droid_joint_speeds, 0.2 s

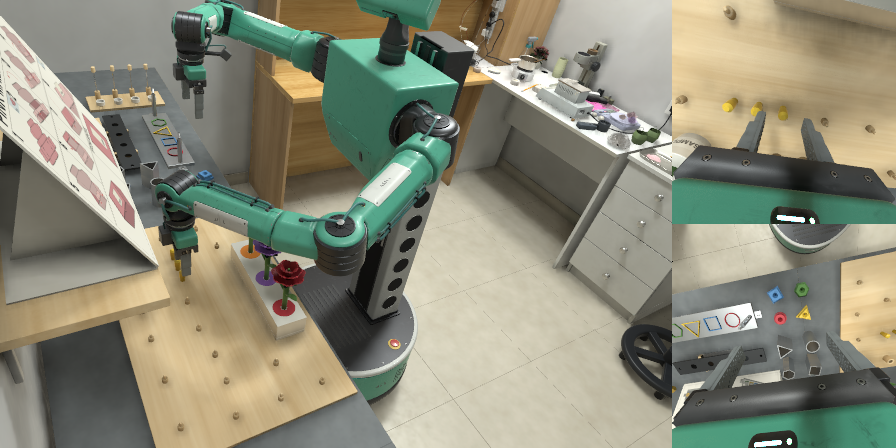R joints 95 57 -80 118 -80 102 -117, 496 -265 267, 0 0 -100, 2 100 0, 110. L joints 79 29 -88 85 81 -87 55, 650 130 67, -1 1 -100, 1 100 1, 49. Torso joints 612. Base. Camera 881 1002 922, -47 -63 -62, -86 50 15

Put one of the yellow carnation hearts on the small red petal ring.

[0.00, 0.00, 0.00, 0.00, 0.00, 0.00, 0.00, 0.00, 0.00, 0.01, 0.00, 0.02, -0.01, 0.01, 0.01, 0.56, 0.000, 0.000, 0.000, 0.00]
